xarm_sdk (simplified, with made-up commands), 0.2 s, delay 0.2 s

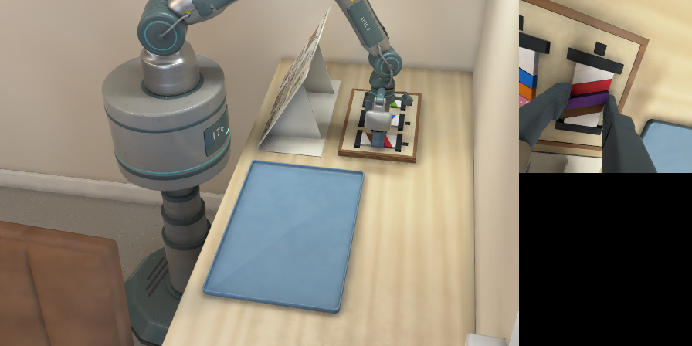R 573 188 818, 2 -12 -99, 18 -98 12, 54. Base. Camera 958 -1368 1992, -35 70 -63, 91 41 -5
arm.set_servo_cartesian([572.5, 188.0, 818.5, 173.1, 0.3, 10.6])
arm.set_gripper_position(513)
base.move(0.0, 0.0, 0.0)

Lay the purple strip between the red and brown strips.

arm.set_servo_cartesian([571.8, 188.2, 811.8, 173.1, 0.3, 10.6])
arm.set_gripper_position(496)
base.move(0.0, 0.2, 0.0)
